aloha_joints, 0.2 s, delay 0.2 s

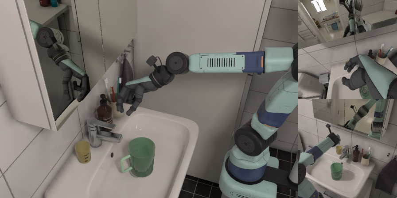R joints 28 -13 34 112 42 35 24, 458 189 297, 16 73 -67, 93 -34 -15, 22, tips 15 29 124, 24 66 125, 6 66 125, -10 40 66, -21 39 59. Camera 110 918 1015, 26 -72 -64, -94 -34 0
[0.483, -0.231, 0.597, 1.961, 0.732, 0.608, 0.416, 0.23, 0.015, 0.029, 0.124, 0.024, 0.066, 0.125, 0.006, 0.066, 0.125, -0.010, 0.040, 0.066, -0.021, 0.039, 0.059]

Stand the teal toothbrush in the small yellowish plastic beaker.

[0.553, -0.282, 0.586, 2.155, 0.834, 0.303, 0.467, 0.27, 0.015, 0.026, 0.125, 0.023, 0.067, 0.126, 0.006, 0.067, 0.125, -0.010, 0.040, 0.066, -0.021, 0.039, 0.059]
